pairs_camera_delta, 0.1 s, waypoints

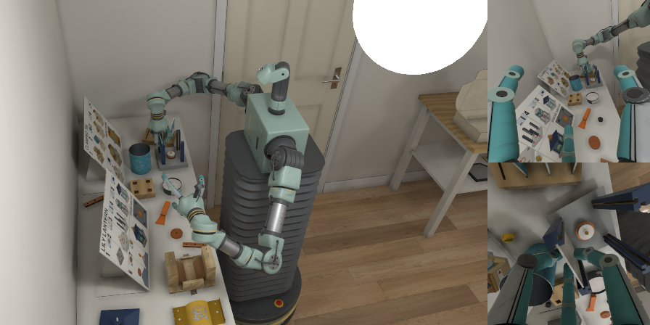R -408 -100 2164, -3 75 66, 78 43 -45, 18, tips 0 -17 147, 15 9 147, -14 8 146. L -229 89 1596, -43 -56 71, 89 -39 23, 142, tips 0 82 147, 71 -41 147, -71 -41 147. Base. Camera 1491, 9 -76 -65

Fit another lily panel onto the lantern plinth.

R: position x=+2 y=-14 z=-12 rotation rx=+0.0 ry=-0.4 rz=+0.1 grip=+1 thumb thumb_x=+0 thumb_y=+0 thumb_z=+0 index index_x=+0 index_y=+0 index_z=+0 middle middle_x=-1 middle_y=+0 middle_z=+0 | L: position x=+0 y=+0 z=+0 | base forward=+0 left=+0 turn_left=+0.0
